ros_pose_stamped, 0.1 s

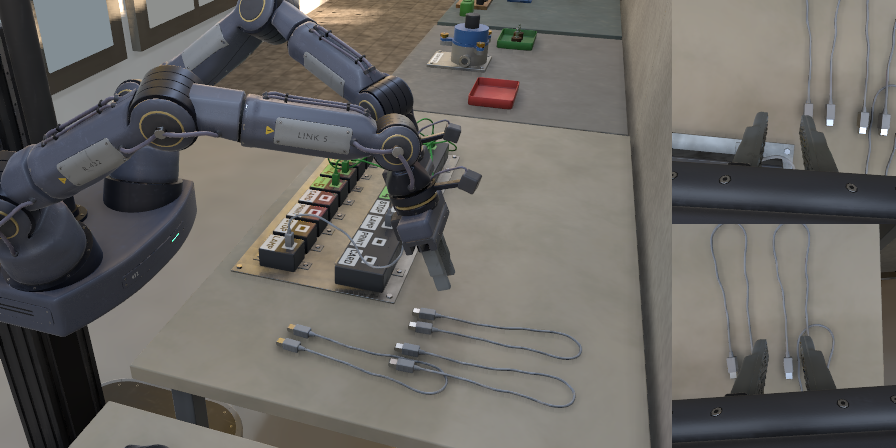R 733 -72 166, 38 1 -92, 3 -100 0, 30. L 679 79 165, 38 0 -92, 2 -100 0, 30. Base. Camera 855 -933 754, -28 82 -50, 95 32 0
right_pose: {position: {x: 0.7335, y: -0.0722, z: 0.1657}, orientation: {x: -0.981, y: -0.012, z: -0.194, w: 0.002}}
right_gripper: {position: 0.0299}
left_pose: {position: {x: 0.6794, y: 0.0786, z: 0.1645}, orientation: {x: 0.981, y: 0.011, z: 0.196, w: 0.000}}
left_gripper: {position: 0.0299}
base: {forward: 0.0000, left: 0.0000, turn_left: 0.000}

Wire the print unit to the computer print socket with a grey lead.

right_pose: {position: {x: 0.7336, y: -0.0718, z: 0.1656}, orientation: {x: -0.981, y: -0.012, z: -0.194, w: 0.001}}
left_pose: {position: {x: 0.6796, y: 0.0791, z: 0.1644}, orientation: {x: 0.981, y: 0.011, z: 0.195, w: 0.001}}
base: {forward: 0.0007, left: -0.0211, turn_left: 0.000}
